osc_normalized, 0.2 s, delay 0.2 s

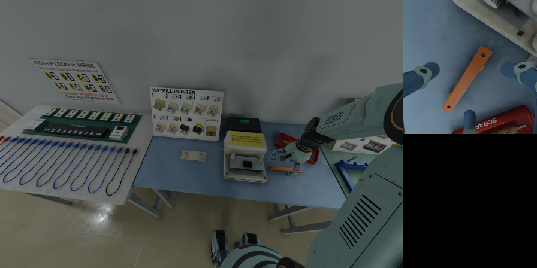R 384 -162 91, -1 1 -100, 100 -1 -1, 84, tips 0 -50 146, 44 26 147, -43 25 146. Base. Camera 50 217 692, 63 6 -78, 9 -100 0

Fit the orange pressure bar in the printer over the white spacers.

[-0.001, -0.003, -0.016, 0.000, 0.000, 0.000, -0.19, 0.000, 0.000, 0.000, 0.000, 0.000, 0.000, 0.000, 0.000, 0.000, 0.000, 0.000, 0.000]
